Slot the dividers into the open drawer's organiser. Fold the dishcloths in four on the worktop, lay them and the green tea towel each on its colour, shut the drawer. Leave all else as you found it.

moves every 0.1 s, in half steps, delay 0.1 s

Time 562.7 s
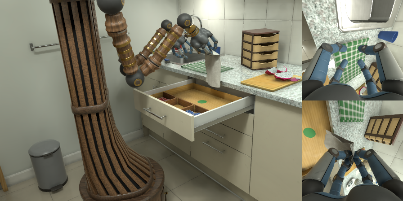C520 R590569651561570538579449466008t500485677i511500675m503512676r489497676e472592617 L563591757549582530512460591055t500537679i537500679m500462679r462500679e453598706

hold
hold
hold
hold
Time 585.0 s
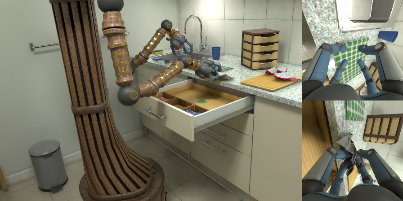C520 R599603655576544547564436457009t500484675i511501674m501512674r487497674e467596557 L563591757549582530512460591055t500537679i537500679m500462679r462500679e453598706

R496462499487502521500t500515491i481499487m499480486r521503487
R494466501487500518500t500517489i477499484m498476483r524503483
R494468498487500518500t500521486i472499479m498471478r529503478e492496650
R495470496486502519500t500522485i470498477m498469476r530503476
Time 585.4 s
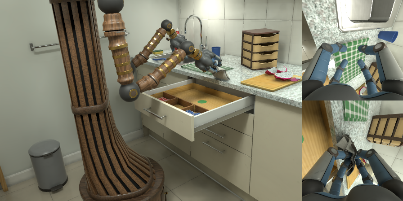C520 R598596656568559543573443463008t500485675i511502673m502512674r489497674e466599582 L563591757549582530512460591055t500537679i537500679m500462679r462500679e453598706

R496468495487500518500
R491474496488494516500
R485478489488488513500
R476480485489482512500
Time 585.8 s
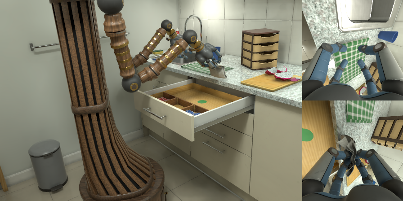C520 R596591655559571539581450470006t500486675i511502673m502512674r489496673e468595608 L563591757549582530512460591055t500537679i537500679m500462679r462500679e453598706

R469482482489480512500
R464484481489478512500
R461486482492478511500
R460490480492480511500
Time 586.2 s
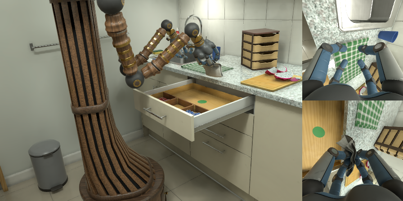C520 R589587652546579541588455487006t500486675i511502673m502512674r489496673e472592615 L563591757549582530512460591055t500537679i537500679m500462679r462500679e453598706

R461492482490478510500
R465496484491478508500
R469498488492480507500r529504477e512494514
R479500492495486504500
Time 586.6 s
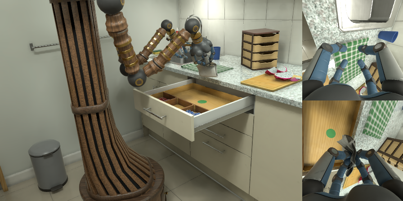C520 R580586649534584542592461504006t500486675i511502673m502511674r489496673e475591616 L563591757549582530512460591055t500537679i537500679m500462679r462500679e453598706

R489500495496492502500
R494500495499496502500t500518488i475498482m498474481r525504482
R494498495499496502500t500513492i482498488m498481487r518504488
R496492495498494499500t500507496i489498494m498488493r510504494e512502484
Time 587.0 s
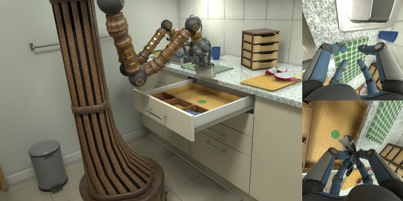C520 R577586648529586542592463512006t500486675i511502673m502512674r489496673e476591617 L563591757549582530512460591055t500537679i537500679m500462679r462500679e453598706

R501488496500494497500i490498495m498489494r510504495e522508459
R500494493498496499500t500509495i488498493m499487492r511504493e523512445
R492502494499496502500t500512493i483498490m499482489r517504490e518512441
R482510497500494503500t500515490i479498486m499478485r521504486e508512442
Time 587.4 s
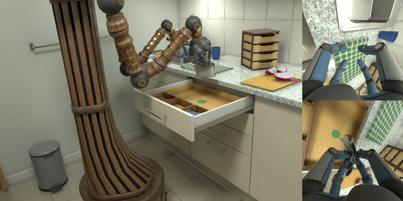C520 R577585647527587541591463517008t500485676i511502674m501512674r489496674e480593607 L563591757549582530512460591055t500537679i537500679m500462679r462500679e453598706

R482506497500494503500t500515491i480498487m499479486r520504487e507510453
R488500496500494500500t500512493i484498490m498483489r516504490e510506465
R492498497500494500500t500509495i488498493m498487492r511504493e511504471
R490502497500494500500t500508495m498488493e508502472
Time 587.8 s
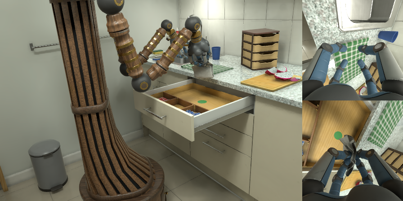C520 R574586647525587542591464520007t500485676i511502674m502512674r489496674e482594599 L563591757549582530512460591055t500537679i537500679m500462679r462500679e453598706

R490502497499492502500i488498493e508502472
R491500496r511504493e512500474
R492498497500494500500e512500474
R490500497500494500500e510500473
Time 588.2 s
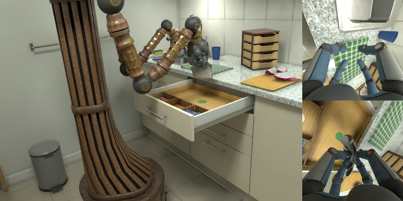C520 R572587647522588542590465525008t500485676i511502674m501512675r489496674e484595592 L563591757549582530512460591055t500537679i537500679m500462679r462500679e453598706

R488502496499494502500e510500473
R490500497499492502500e512500474
R490500497500492500500e513498472
R488502496499492502500e511498471
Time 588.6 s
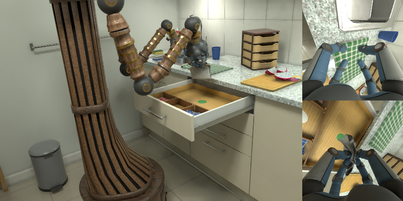C520 R570587646520589542589466530008t500485676i511502674m501512675r489496674e485595586 L563591757549582530512460591055t500537679i537500679m500462679r462500679e453598706

R488502496499492502500e513498472
R488500499499492502500e513498472
R488502496499492502500e513496472
R484502495497488500500e514496468
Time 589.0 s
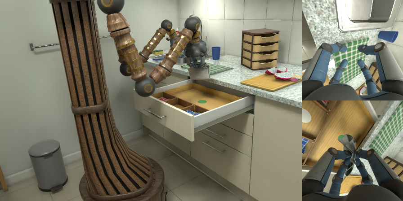C520 R568588646517589542588467535008t500485676i511502674m501512675r489496674e487595581 L563591757549582530512460591055t500537679i537500679m500462679r462500679e453598706

R479504495497486500500e516494462
R476504495496484502500e517492460
R472506494495482504500t500512493i484498490m499483489r516504490e519490454
R468508494495478504500t500515491i480498487m499479486r519504487e521488448
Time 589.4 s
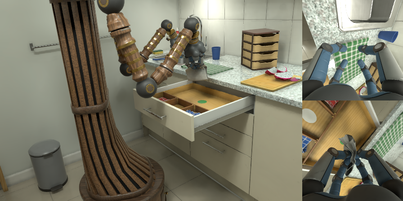C520 R564589645513590541584468544008t500485676i511502674m501512675r489496674e489594574 L563591757549582530512460591055t500537679i537500679m500462679r462500679e453598706

R463510493495474504500t500517489i477498484m499476483r523504484e522488447
R462510492495474504500t500520487i473498481m499472480r526504481e521486448
R457510491495474504500t500522485i470498477m499469476r530504477e517486453
R454510491494474501500t500523483i469498475m499468474r531504475e511488458
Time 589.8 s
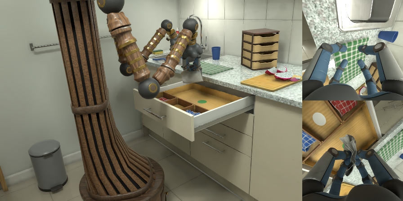C520 R556591644504592539575472560007t500486676i511502674m501512674r489496674e492591563 L563591757549582530512460591055t500537679i537500679m500462679r462500679e453598706

R453510490494474501500t500523484e506490462
R448512489494474501500e500492463
R447514491496474499500e503488455
R445516490497474500500e513478438
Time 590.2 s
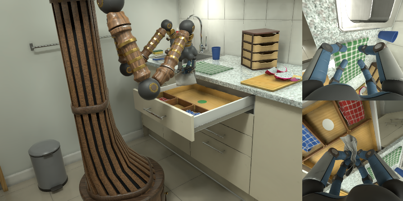C520 R546594642497594535562475574006t500486676i511502674m501512674r490496674e492590555 L563591757549582530512460591055t500537679i537500679m500462679r462500679e453598706

R445518487496474502500e526464425
R445520487494474501500e535454419
R448522489496474499500e539452427
R454524491497476500500e538456438
